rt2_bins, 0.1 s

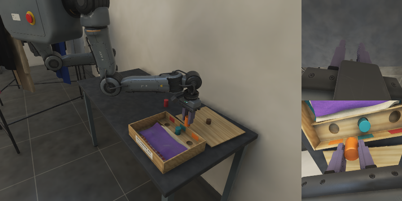R 197 -622 883, 0 0 -100, 49 87 0, 29. L 450 39 868, 4 4 -100, -70 -71 -5, 28. Base. Camera -553 -801 1402, 78 40 -48, 46 -89 1

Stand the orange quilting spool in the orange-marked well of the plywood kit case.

0 120 122 125 128 128 128 189 128 128 128 128 128 128 178 128 128 128
